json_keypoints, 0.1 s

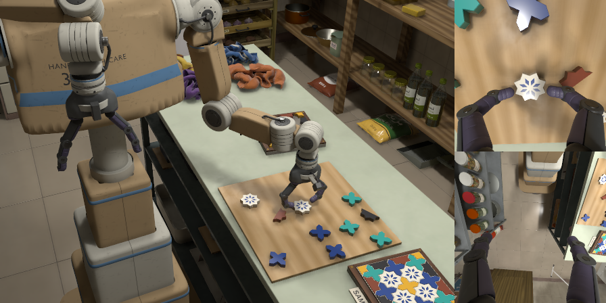R 401 -83 1239, 0 0 -100, 0 100 0, 126, tips 0 -74 146, 0 74 147. L 295 474 829, 0 0 -100, -7 -100 0, 50, tips 0 34 132, 0 -33 132. Base. Camera 1271 -207 1843, -74 34 -58, 41 91 0
{"right": {"points": [401.2, -83.0, 1358.9, 401.0, -156.3, 1239.1, 401.0, -10.2, 1238.7], "thumb": [0.0, -74.4, 146.1], "index": [0.0, 73.6, 146.7]}, "left": {"points": [295.2, 473.8, 948.7, 292.7, 438.9, 828.7, 297.8, 508.9, 828.8], "thumb": [0.0, 33.9, 132.0], "index": [0.0, -32.9, 132.4]}, "base": [0.0, 0.0, 0.000]}

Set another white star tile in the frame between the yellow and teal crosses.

{"right": {"points": [401.3, -83.0, 1358.8, 401.1, -156.4, 1239.0, 401.1, -10.3, 1238.6]}, "left": {"points": [294.9, 474.1, 945.6, 292.7, 439.2, 825.6, 297.9, 509.4, 825.7], "thumb": [0.0, 33.9, 131.6], "index": [0.0, -33.2, 132.5]}, "base": [0.0, 0.1, 0.000]}
